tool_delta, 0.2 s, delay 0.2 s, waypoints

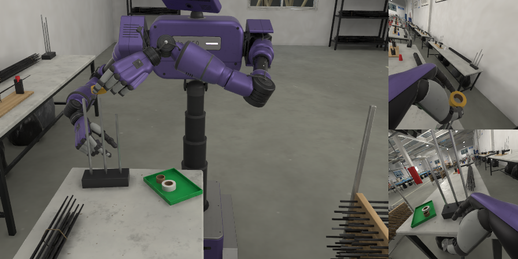R -433 885 1804, 79 60 -9, -11 0 -99, 51, tips 26 28 217, 26 135 220, 11 76 130, -17 70 116, -37 68 104. L -402 485 1613, -73 64 24, 32 1 95, 35, tips 26 -39 218, 26 -122 220, 11 -79 109, -18 -75 98, -39 -73 89. Camera 978, 1 39 92, 100 -1 0

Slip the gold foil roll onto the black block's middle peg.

R500500500500500500499t500500500i500499500m500500500r500501499l500500500 L479499516498500501484t501482496i501517497m500500500r500500500l502501501
